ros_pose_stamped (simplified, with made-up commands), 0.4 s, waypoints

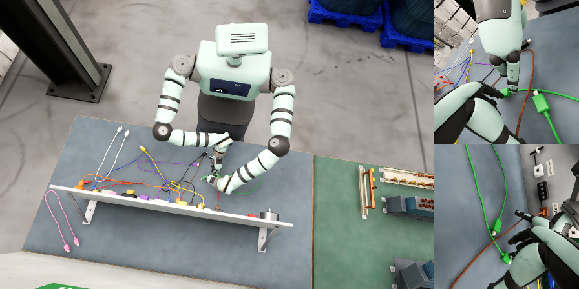R 417 -26 48, 0 -45 -89, 93 33 -17, 60, tips 13 -10 103, 13 88 104, 5 37 63. L 501 -1 26, 5 14 -99, 34 93 15, 63, tips 13 11 103, 14 -94 102, 6 -36 62. Base. Camera 763 -21 1290, -36 0 -93, -14 99 6
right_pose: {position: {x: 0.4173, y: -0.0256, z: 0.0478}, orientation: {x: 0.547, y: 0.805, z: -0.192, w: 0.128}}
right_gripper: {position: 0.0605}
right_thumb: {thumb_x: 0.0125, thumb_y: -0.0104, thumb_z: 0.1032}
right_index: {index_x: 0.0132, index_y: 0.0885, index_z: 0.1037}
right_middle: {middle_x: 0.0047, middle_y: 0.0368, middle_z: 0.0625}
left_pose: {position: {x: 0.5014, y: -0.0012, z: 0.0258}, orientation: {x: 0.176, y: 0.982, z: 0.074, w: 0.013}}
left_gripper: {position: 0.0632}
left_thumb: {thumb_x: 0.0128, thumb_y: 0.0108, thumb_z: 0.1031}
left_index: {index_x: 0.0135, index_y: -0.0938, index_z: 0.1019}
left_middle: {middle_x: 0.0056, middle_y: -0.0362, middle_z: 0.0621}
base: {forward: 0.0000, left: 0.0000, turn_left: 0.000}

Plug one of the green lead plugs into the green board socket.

right_pose: {position: {x: 0.4173, y: -0.0255, z: 0.0484}, orientation: {x: 0.546, y: 0.805, z: -0.193, w: 0.128}}
right_thumb: {thumb_x: 0.0132, thumb_y: -0.0112, thumb_z: 0.1033}
right_index: {index_x: 0.0132, index_y: 0.0886, index_z: 0.1037}
right_middle: {middle_x: 0.0047, middle_y: 0.0368, middle_z: 0.0624}
left_pose: {position: {x: 0.5019, y: 0.0008, z: 0.0212}, orientation: {x: 0.176, y: 0.981, z: 0.085, w: 0.014}}
left_gripper: {position: 0.0471}
left_thumb: {thumb_x: 0.0129, thumb_y: 0.0109, thumb_z: 0.1035}
left_index: {index_x: 0.0132, index_y: -0.0782, index_z: 0.1066}
left_middle: {middle_x: 0.0056, middle_y: -0.0370, middle_z: 0.0614}
base: {forward: 0.0001, left: 0.0001, turn_left: 0.000}
